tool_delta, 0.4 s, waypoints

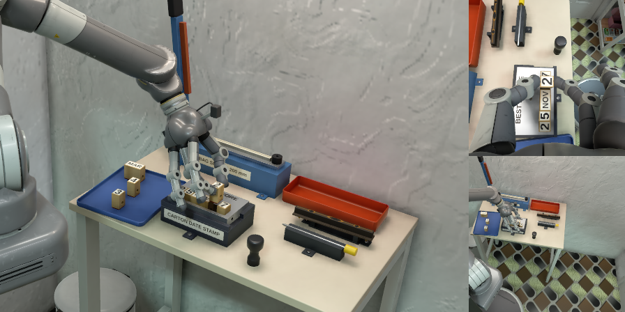R 16 772 1344, 52 78 -36, -54 -3 -84, 21, tips 0 -23 175, 30 95 175, 0 21 178, -30 95 175. Base. Camera 903, 3 46 89, 100 -7 0

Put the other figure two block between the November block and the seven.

R495499506498500501485t500507498i500500500m500489497r500500500 B500500500
